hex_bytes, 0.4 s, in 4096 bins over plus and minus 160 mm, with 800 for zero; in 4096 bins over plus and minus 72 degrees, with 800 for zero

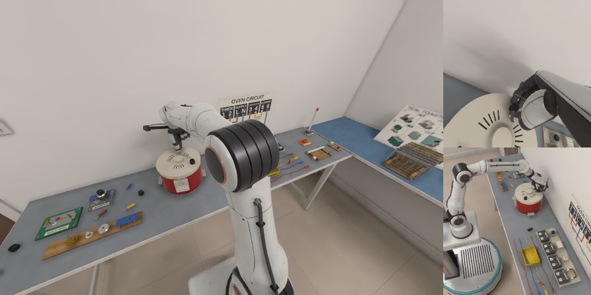R -242 506 650, -1 100 -1, -25 1 97, 17, tips 21 47 176, 34 86 178, 9 85 177, -14 61 79, -31 59 72. Camera 682, 0 61 79, 100 0 0

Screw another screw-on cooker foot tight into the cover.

80E8097F37FA7FBB53FC4800800800800800800800800800800800800800800800
